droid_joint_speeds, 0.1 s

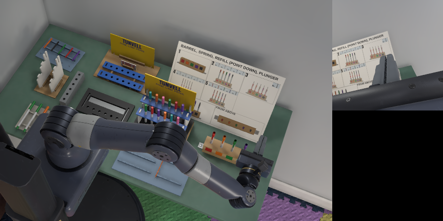R joints 85 74 50 92 86 55, 339 -597 257, 100 2 -1, 2 -100 0, 1. Torso joints 572. Base. Camera -488 -543 1689, 48 17 -86, 41 -91 4

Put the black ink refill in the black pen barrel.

[-0.05, 0.02, -0.02, 0.03, -0.04, 0.00, 1.00, 0.000, 0.000, 0.000, 0.00]
